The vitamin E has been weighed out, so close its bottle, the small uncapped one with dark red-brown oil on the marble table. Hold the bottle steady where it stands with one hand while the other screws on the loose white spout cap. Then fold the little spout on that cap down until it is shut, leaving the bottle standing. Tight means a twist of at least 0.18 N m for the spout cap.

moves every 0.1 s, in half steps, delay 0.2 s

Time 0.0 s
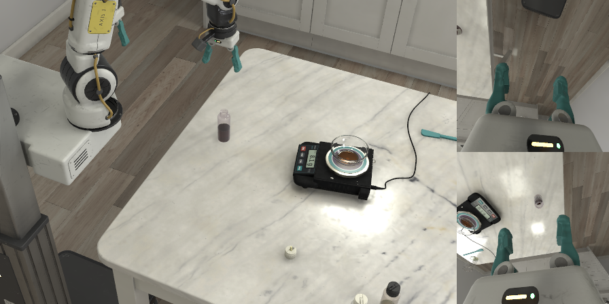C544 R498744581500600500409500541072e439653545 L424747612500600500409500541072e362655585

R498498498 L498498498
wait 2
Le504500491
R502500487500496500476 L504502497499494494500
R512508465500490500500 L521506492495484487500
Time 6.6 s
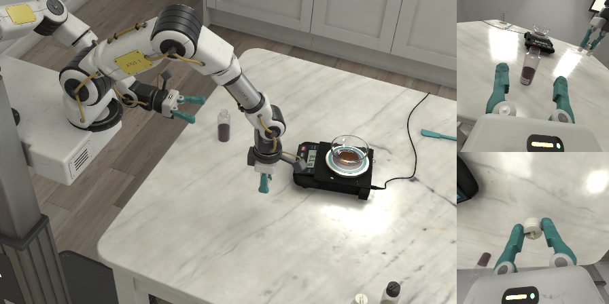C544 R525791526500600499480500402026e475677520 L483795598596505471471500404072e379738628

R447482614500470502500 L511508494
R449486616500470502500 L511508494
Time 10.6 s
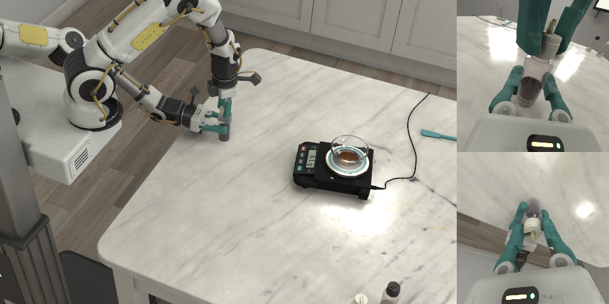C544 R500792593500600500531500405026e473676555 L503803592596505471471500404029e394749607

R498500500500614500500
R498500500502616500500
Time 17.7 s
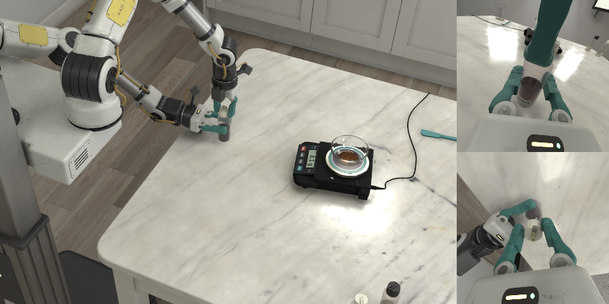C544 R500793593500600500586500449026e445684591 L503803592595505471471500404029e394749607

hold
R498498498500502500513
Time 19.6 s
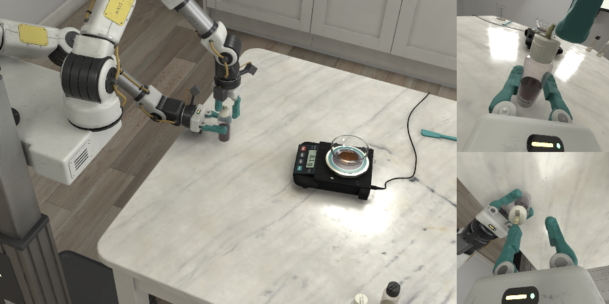C544 R503787587500600500584500445039e446680588 L503803592596505472472500404029e394749607

R516500511
R510504508
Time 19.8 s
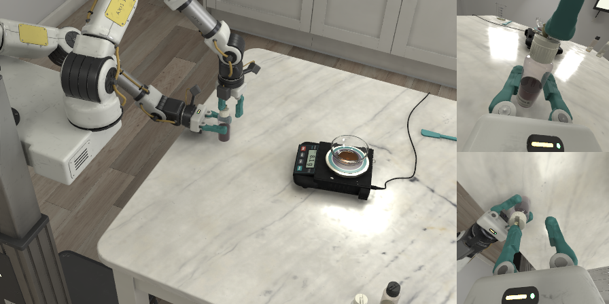C544 R504787588500600500584500445039e447682588 L503803592596505472472500404029e394749607

R505508503
hold
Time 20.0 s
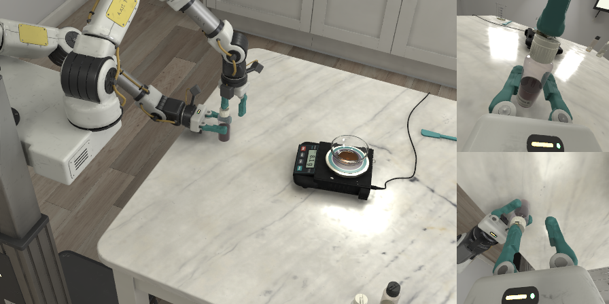C544 R506788589500600500584500446039e448683589 L503803592596505472471500404029e394749607

R498504498
R498488500
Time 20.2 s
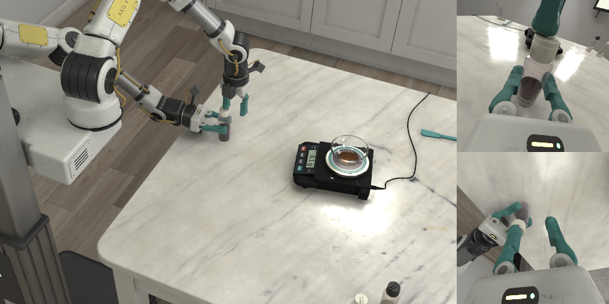C544 R507788590500600500584500446039e448684589 L503803592596505472472500404029e394749607

R498472500e495478487
R498472498
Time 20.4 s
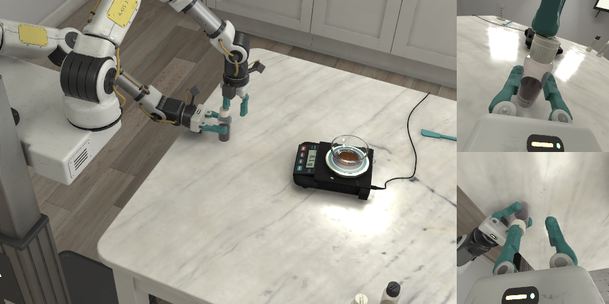C544 R507788590499600500584501446039e449684589 L503803592596505472472500404029e394749607

R497484496
hold
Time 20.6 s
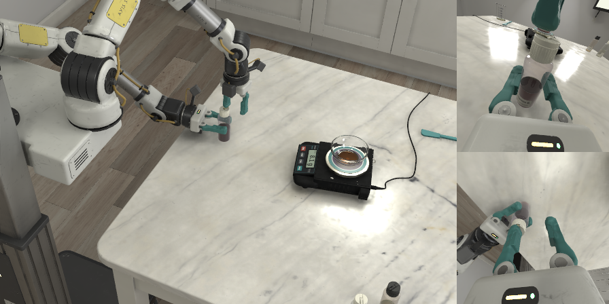C544 R507786590500600500584500446039e448682588 L503803592596505472471500404029e394749607

hold
hold
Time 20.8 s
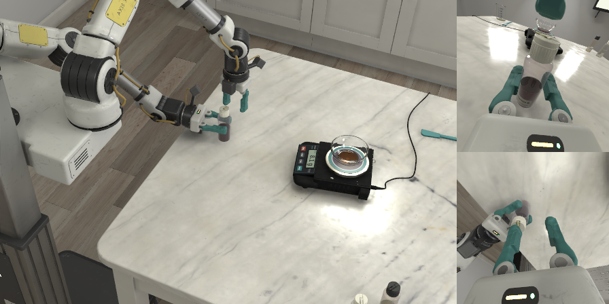C544 R507784590500600500584500445039e448680587 L503803592596505472471501404029e394749607

R491486496500500500533 L496498499500500500526
R486474491 L494498499500500500540
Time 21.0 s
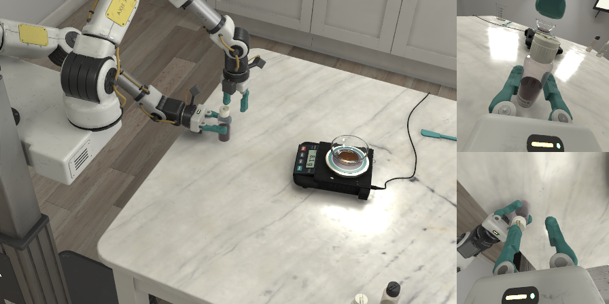C544 R508784590500600500584500445039e448680587 L503803592596505472471500404029e394749607

R477458484 L484496503500500500540
R467450478 L467496508500500500540
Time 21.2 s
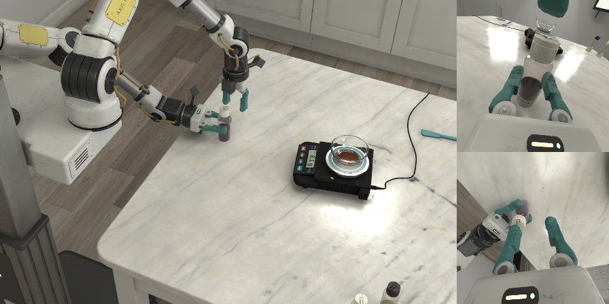C544 R507783590500600500584500445039e448680587 L503803592596505471471500404029e394749607

R460446473 L442492517500500500540
R458450472 L421484523500502500529
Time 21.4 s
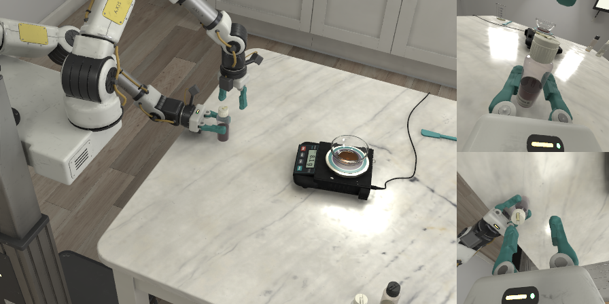C544 R505779588500600500584500445063e445677585 L501803592596505472472500404033e394748608

R457456470 L412472527
R458462472 L415466525e440458571
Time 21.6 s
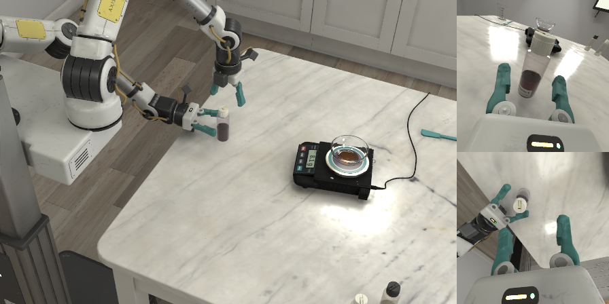C544 R502775586500600500584500446072e442672582 L497803593596505472472500404067e390747614

R467472476 L434468519e455464550
R476482482 L456474513e468472533
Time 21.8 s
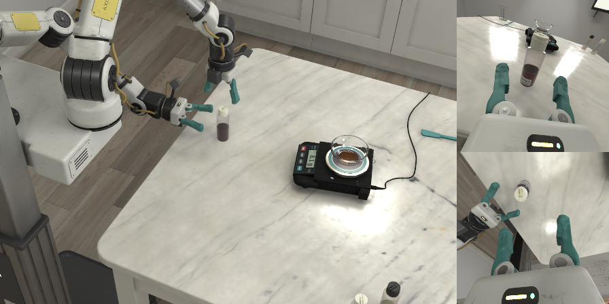C544 R498771583500600500584500446072e438668579 L489801596596505471471500404072e384744622

R488492490 L476484505e485486515
hold
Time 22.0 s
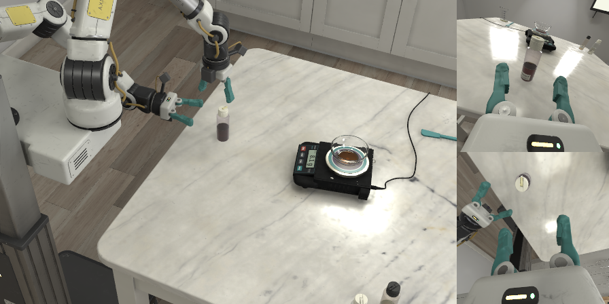C544 R494767580500600500584500446072e435664575 L480797599596505471471500404072e378740628

hold
hold
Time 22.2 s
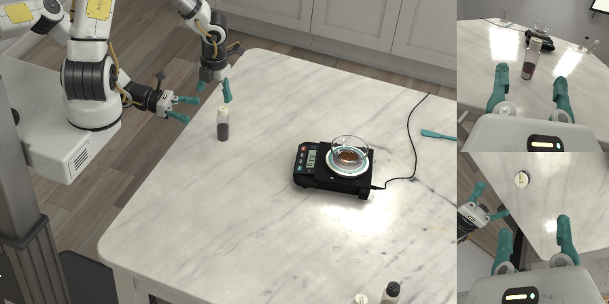C544 R493767580500600500584500445072e434663574 L479796599596505471471500404072e376738630

hold
hold
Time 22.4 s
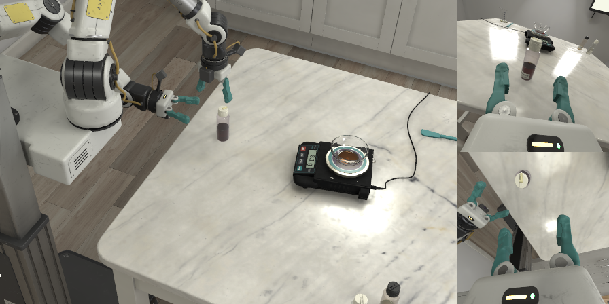C544 R493767580500600500584500445072e434663574 L479796599596505471471500404072e376738630

L498496500
hold
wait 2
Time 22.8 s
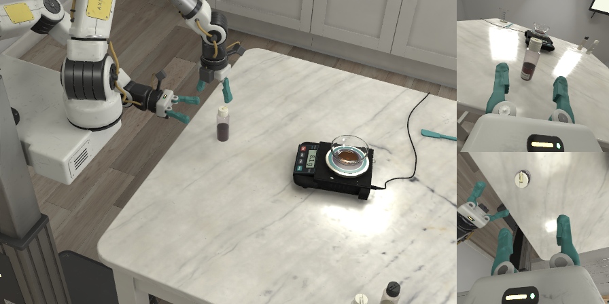C544 R493767580500600500584500445072e434663574 L479796599595505471471500404072e376738630

hold
hold
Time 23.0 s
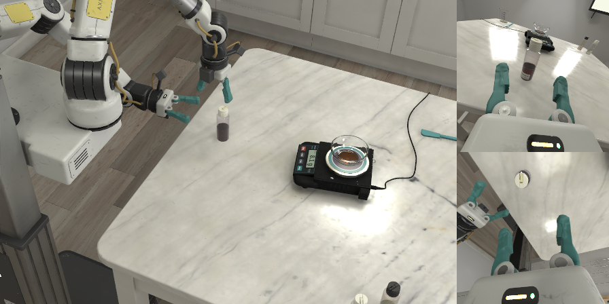C544 R493767580500600500584500445072e434663574 L479796599595505471471500404072e376738630

hold
hold
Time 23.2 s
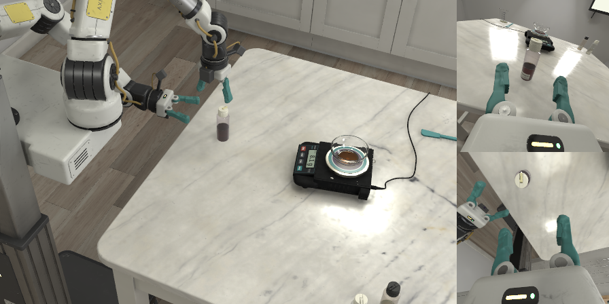C544 R493767580500600500584500445072e434663574 L479796599596505471471500404072e376738630

hold
hold
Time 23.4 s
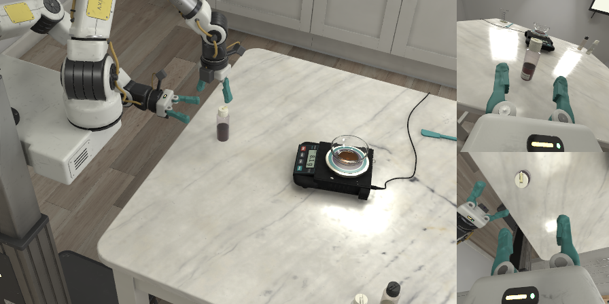C544 R493767580500600500584500445072e434663574 L479796599596505471471500404072e376738630

hold
hold
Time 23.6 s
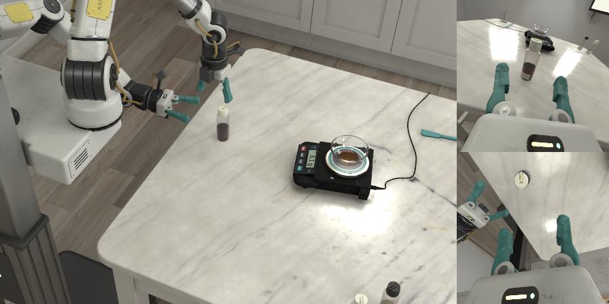C544 R493767580500600500584500445072e434663574 L479796599596505471471500404072e376738630

done
